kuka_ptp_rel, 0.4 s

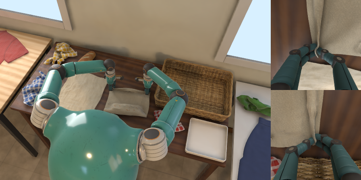R joints 81 32 -74 65 77 -77 40, 559 -99 777, 2 0 -100, 98 17 2, 0, tips 0 -11 145, 12 3 146, -12 6 147. L joints 75 41 -71 81 -107 79 -116, 518 135 778, 2 0 -100, -99 -15 -2, 0, tips 0 10 146, 12 -5 147, -12 -5 147. Torso joints 466. Base. Camera -331 -261 2050, 56 15 -81, 29 -96 2

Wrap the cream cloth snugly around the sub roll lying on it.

R: PTP_REL {A1 0.18, A2 1.54, A3 0.34, A4 3.35, A5 -0.10, A6 -0.78, A7 1.70}
L: PTP_REL {A1 0.56, A2 0.99, A3 0.33, A4 2.32, A5 0.43, A6 1.07, A7 1.34}
